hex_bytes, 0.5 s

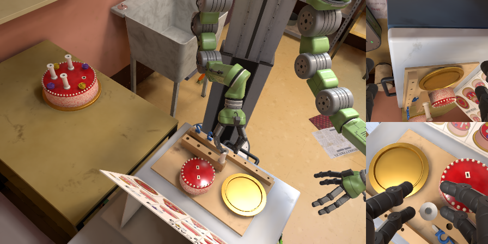R 242 826 577, 0 81 -59, -100 0 0, 33, tips 19 -24 147, 18 24 147, -18 25 147, -18 -24 147. L 567 875 443, -58 81 6, -43 -25 -87, 126, tips 19 74 146, 18 -74 146, -18 -74 146, -18 74 146. Base. Camera 990, 7 77 64, 100 -10 0

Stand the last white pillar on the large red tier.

7CA802859800800800BD6800800800800800800800800800800800800800800800800800800000800800800800800800800800800800800800800800800
